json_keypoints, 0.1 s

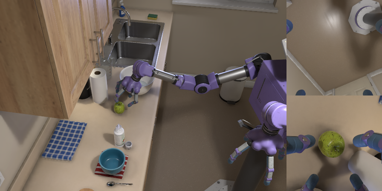R 862 -342 122, 42 -4 -91, 57 -77 30, 103, tips 0 -61 179, 61 0 179, 0 62 179, -62 0 179. L 328 363 384, 0 0 -100, 0 -100 0, 195, tips 0 110 179, 110 0 179, 0 -110 179, -110 0 179. Camera 888 1013 1376, -8 -73 -67, -99 10 2
{"right": {"points": [811.6, -337.2, 231.1, 827.0, -294.6, 104.0, 896.8, -389.5, 140.4], "thumb": [0.0, -61.2, 178.9], "index": [60.8, 0.0, 178.8], "middle": [0.2, 61.7, 178.8], "ring": [-62.0, 0.3, 178.8]}, "left": {"points": [328.4, 363.5, 504.1, 328.4, 255.8, 384.1, 328.5, 471.2, 384.1], "thumb": [0.0, 109.8, 178.8], "index": [109.9, 0.0, 178.8], "middle": [0.0, -109.9, 178.8], "ring": [-109.9, 0.0, 178.8]}}

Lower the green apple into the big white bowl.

{"right": {"points": [818.7, -337.9, 209.8, 834.1, -295.3, 82.6, 904.0, -390.5, 119.3], "thumb": [0.0, -61.5, 178.9], "index": [61.2, 0.0, 178.5], "middle": [0.2, 61.3, 178.7], "ring": [-61.6, 0.3, 178.7]}, "left": {"points": [328.6, 363.5, 504.0, 328.6, 255.8, 384.0, 328.6, 471.2, 384.0]}}
